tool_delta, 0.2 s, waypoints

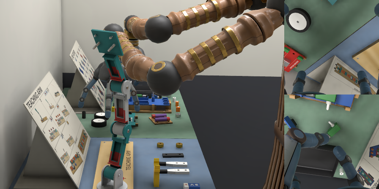R -36 552 2223, 1 100 1, -84 0 53, 19, tips 0 -20 176, 143 0 160, 0 18 175, -140 0 163. L -117 540 1783, -5 100 -2, 100 5 2, 195, tips 0 110 179, 110 0 179, 0 -110 179, -110 0 179. Base. Camera 652, 1 27 96, 100 -2 0

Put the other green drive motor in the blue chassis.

R489507509500502501501t500501500i499500501m500498500r496500497 L500500500500500500500 B500500500
